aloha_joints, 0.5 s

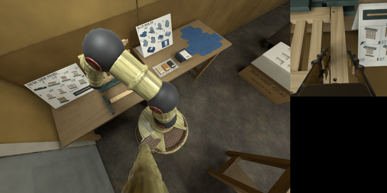R joints -23 14 33 104 -131 32 -25, 698 169 242, 81 -9 -58, 11 99 0, 44. Torso joints 184. Base. Camera 22 157 951, 30 -25 -92, -63 -77 0
[-0.409, 0.247, 0.584, 1.821, -2.293, 0.563, -0.442, 0.34, 0.184, 0.000, 0.000, 0.000]

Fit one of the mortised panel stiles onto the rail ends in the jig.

[-0.404, 0.250, 0.577, 1.824, -2.278, 0.559, -0.459, 0.42, 0.184, 0.000, 0.000, 0.000]
